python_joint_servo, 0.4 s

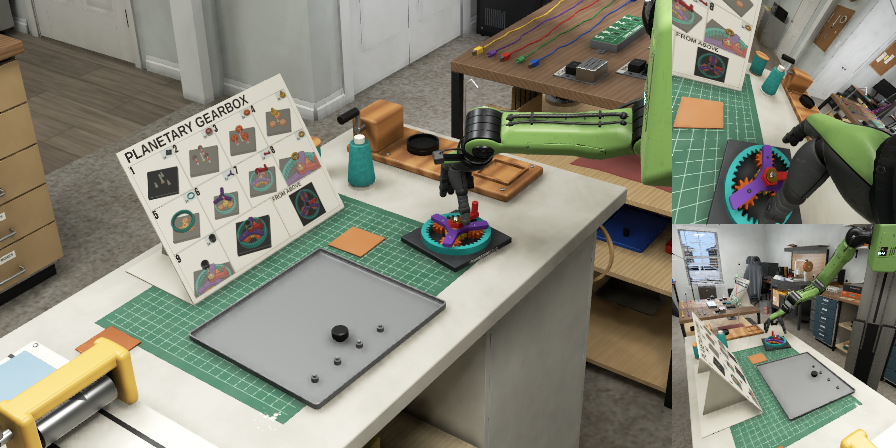R joints -4 35 94 -75 72, 425 -457 87, 1 0 -100, 43 -90 0, 96, tips 15 -12 123, 23 101 126, 6 106 125, -10 41 66. Torso joints 907. Base. Camera 203 1201 1060, 23 -83 -52, -97 -23 -6
arm.servo_j([-0.065, 0.606, 1.634, -1.313, 1.251])
arm.gripper.move(0.096)
arm.move_thumb(0.015, -0.012, 0.123)
arm.move_index(0.023, 0.101, 0.126)
arm.move_middle(0.006, 0.106, 0.125)
arm.move_ring(-0.010, 0.041, 0.066)
torso.move(0.907)
base.move(0.000, 0.000, 0.000)

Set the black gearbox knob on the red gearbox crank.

arm.servo_j([-0.066, 0.574, 1.663, -1.268, 1.136])
arm.gripper.move(0.077)
arm.move_thumb(0.015, 0.005, 0.125)
arm.move_index(0.023, 0.092, 0.126)
arm.move_middle(0.006, 0.094, 0.125)
arm.move_ring(-0.010, 0.040, 0.065)
base.move(0.000, 0.000, -0.001)
